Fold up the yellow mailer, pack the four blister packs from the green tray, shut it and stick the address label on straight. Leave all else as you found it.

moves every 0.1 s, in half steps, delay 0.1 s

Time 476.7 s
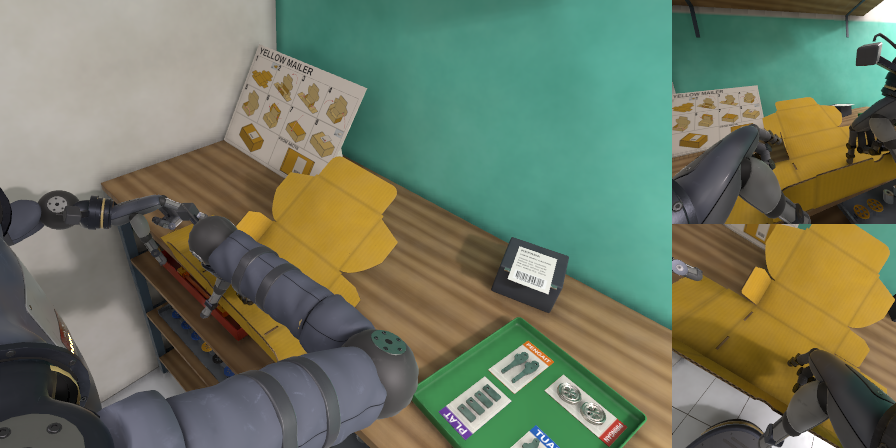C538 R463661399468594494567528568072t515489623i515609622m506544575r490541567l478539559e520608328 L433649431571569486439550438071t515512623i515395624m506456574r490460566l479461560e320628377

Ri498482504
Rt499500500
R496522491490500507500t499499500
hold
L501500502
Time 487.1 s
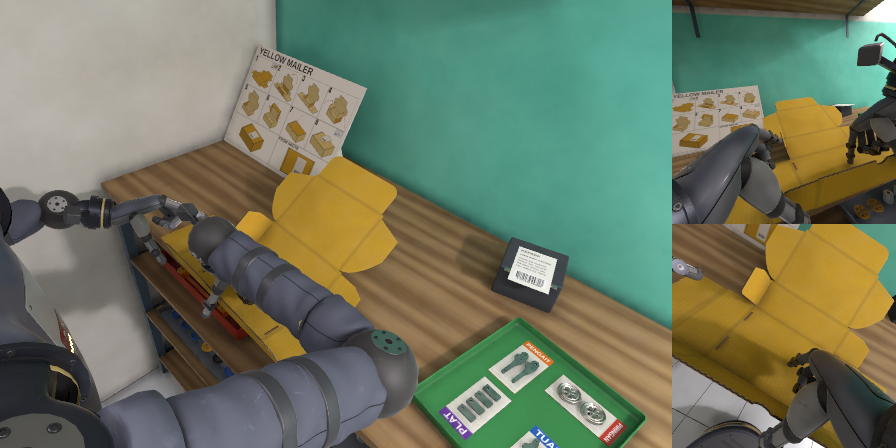C538 R463661400469595494567527569069t516491623i515607623m506544575r490541567l478539559e520608328 L433649431571569486439550438071t515512623i515395624m506456574r490460566l479461560e320628377

hold
hold
Rt499501500
hold
hold
Ri500484504
hold
hold
hold
hold
Ri499484504
hold
hold
Rt501500500
hold
hold
hold
hold
hold
Rt499501500
hold
hold
Ri498484504
hold
hold
hold
hold
hold
hold
hold
hold
hold
Ri499483504
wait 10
Ri500484504
hold
Rt501500500
hold
hold
Ri499484504
Rt499500500
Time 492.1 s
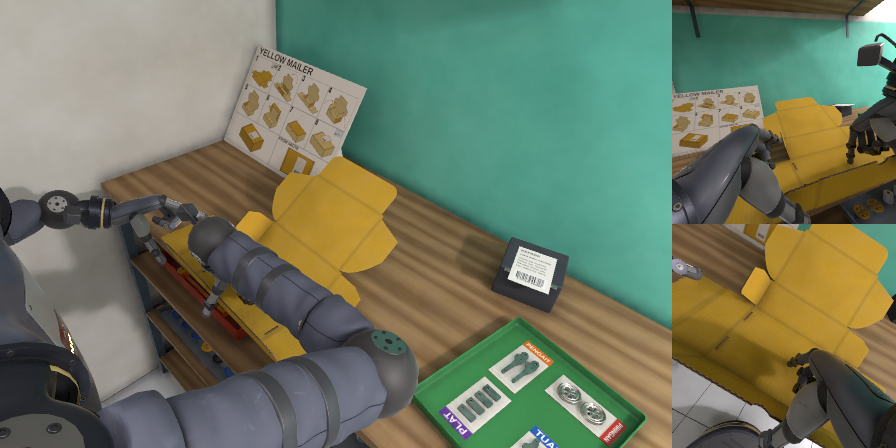C538 R463661399469595494568527569069t516491623i515607623m506544575r490541567l478539559e520608328 L433649431571569486439550438071t515512623i515395624m506456574r490460566l479461560e320628377

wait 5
L512504525500504500500
L526504545500506500500
L537498550500504500500
L544490540
Ri499484504 L553486524
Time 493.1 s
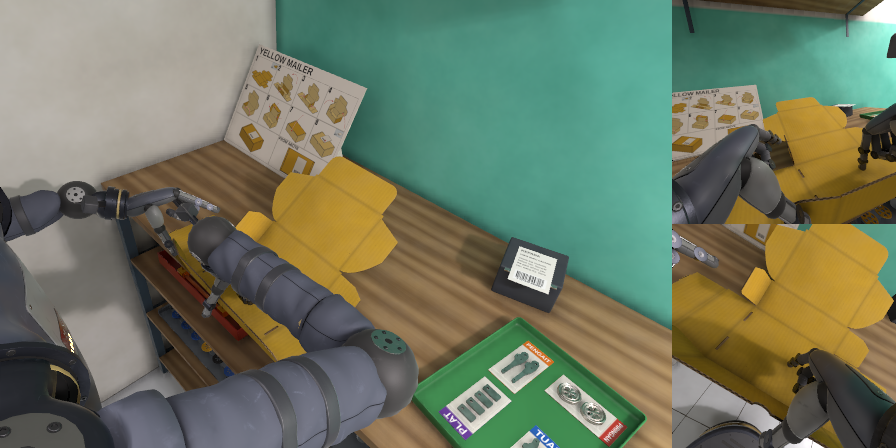C538 R463661399469595494568527569069t516491623i515607623m506544575r490541567l478539559e520608328 L439649439570569484437550440073t516514622i515395624m506456574r490460566l479461560e324630386

Rt500497501 L559486508
L558484489t500497501
Rt500497500 L551484472t500496501
L538486457
L526492446t502496501
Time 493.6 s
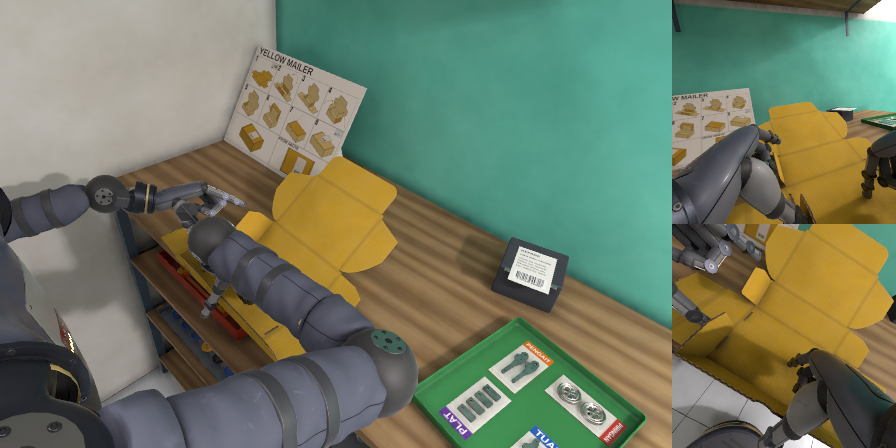C538 R463661400469595494568527569073t516488623i515607623m506544575r490541567l478539559e520608328 L453645437570569484437550440072t513513622i515395624m506456574r490460566l479461560e331633398

L513500440
Rt499501500 L502506450t503499500
L493502507t503501500
L484496569t503501499
L459496589499502503500t502498501e458424570
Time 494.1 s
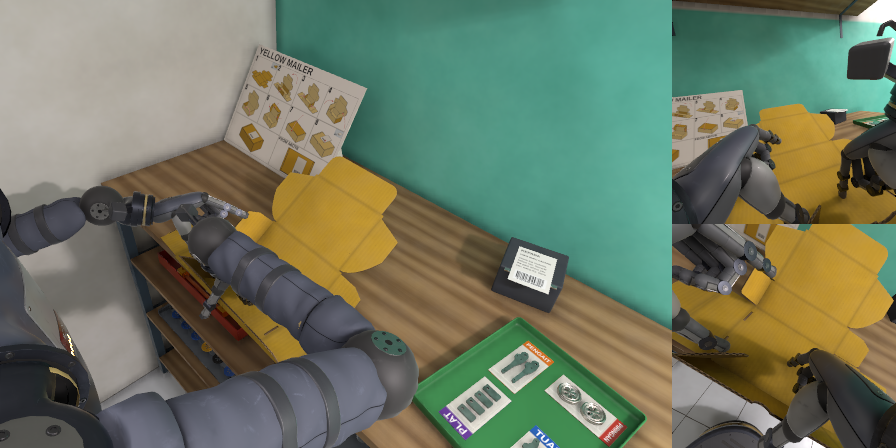C538 R463661399469595494567527569073t515487623i516608623m506544575r490541567l478539559e520608328 L454644430571569485438550440069t516510623i515395624m506456574r490460566l479461560e334639390

L440498575499500506500t500501501e450416547
Rt500501500 L451498556501500519500t498502500e466430543
L473500542504502531500t498503500e491448550
L485502539503502537500
Rt501501500 L485504539504500538500
